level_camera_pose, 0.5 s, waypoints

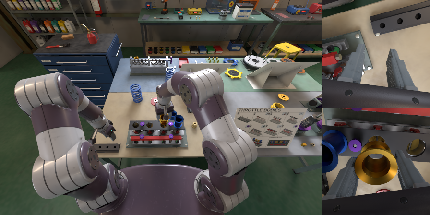R 17 631 412, 1 100 -1, -96 0 -27, 61. L -295 672 309, 0 100 0, -91 0 41, 38. Base. Head 0 52. Camera 1606, 0 79 61, 100 0 0
R504658353501600499404500473061 L426668327500600500409500541038 B500500500 E500500

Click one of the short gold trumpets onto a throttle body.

R504661353500600499404500473051 L427668327 E501500
